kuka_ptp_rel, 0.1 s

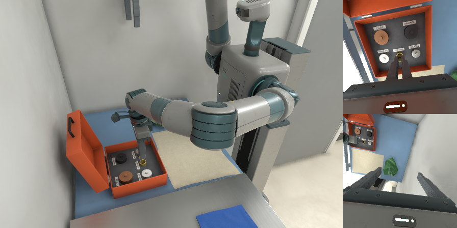R joints 166 -17 146 82 22 95 146, 503 -278 514, 0 0 -100, 9 -100 0, 128. L joints 108 29 -112 108 -78 74 -106, 569 119 83, 0 0 -100, 1 -100 0, 11. Torso joints 656. Base. Camera 673 789 749, -26 -78 -57, -95 31 2

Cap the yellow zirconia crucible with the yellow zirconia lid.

L: PTP_REL {A1 -0.21, A2 0.04, A3 -0.08, A4 0.03, A5 -0.24, A6 -0.12, A7 0.05}
L: GRIP(8.6)
